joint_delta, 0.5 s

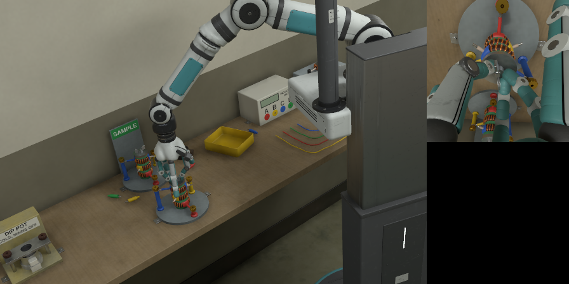R joints -75 61 77 -1 42 14, 228 605 132, 1 -1 -100, 48 88 0, 13, tips 0 -14 147, 95 -31 143, 11 9 147, 1 16 144, -90 -29 145. Torso joints 877. Base. Camera -1180 730 1078, 84 -16 -51, -27 -95 -14

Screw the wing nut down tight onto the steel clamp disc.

R500500500502500391487t502511494i504498497m492495496r491489498l500500500 B500500500
